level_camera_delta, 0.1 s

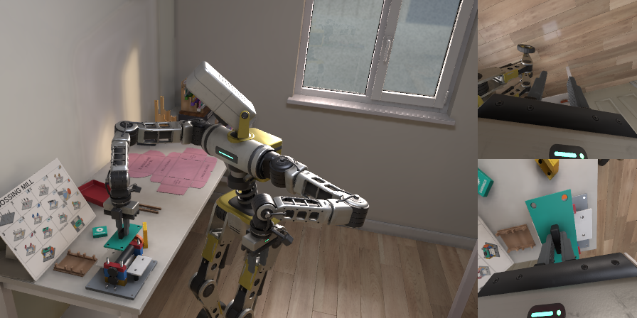R -355 912 1225, 1 100 1, 97 -1 -23, 13. L 107 843 998, -1 100 1, -70 0 -72, 40. Base. Camera 1072, 3 44 90, 100 -6 0

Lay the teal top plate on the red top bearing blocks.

R505506471499500500487 L500500500500500500500 B500500500
